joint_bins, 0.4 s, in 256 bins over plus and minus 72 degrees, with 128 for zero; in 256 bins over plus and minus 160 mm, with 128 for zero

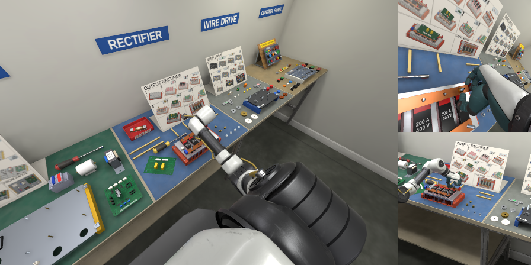R joints 14 25 90 0 -74 40, 500 -451 82, 2 -2 -100, 77 -64 3, 12, tips 18 28 107, 17 66 108, 6 44 76, -10 41 64, -21 39 58. Torso joints 447. Base. Head -40 48. Camera 52 -56 699, 51 -43 -74, -64 -77 0

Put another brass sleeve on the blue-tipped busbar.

123 144 121 142 137 133 30 128 128 128 128 128 128 128 127 127 128 128 129 128 128 129 128 128 128 128 128 128
